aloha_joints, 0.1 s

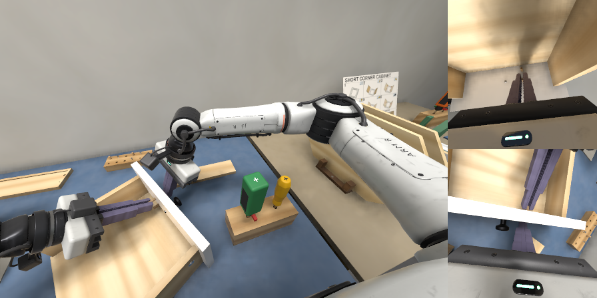R joints 91 19 -93 95 -88 65 134, 462 60 66, 8 37 -93, 84 47 26, 0. L joints 92 73 -111 129 -95 21 -9, 433 116 75, 40 -71 -59, 87 49 0, 6. Torso joints 289. Base. Camera 151 -26 469, 73 -23 -64, -30 -95 0
[1.599, 1.269, -1.934, 2.247, -1.650, 0.362, -0.153, 0.05, 1.591, 0.328, -1.620, 1.654, -1.537, 1.139, 2.342, 0.00, 0.289, 0.000, 0.000, 0.000]

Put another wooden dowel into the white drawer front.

[1.585, 1.233, -1.924, 2.241, -1.728, 0.335, -0.071, 0.00, 1.580, 0.317, -1.611, 1.657, -1.527, 1.123, 2.341, 0.00, 0.289, 0.000, 0.000, 0.000]
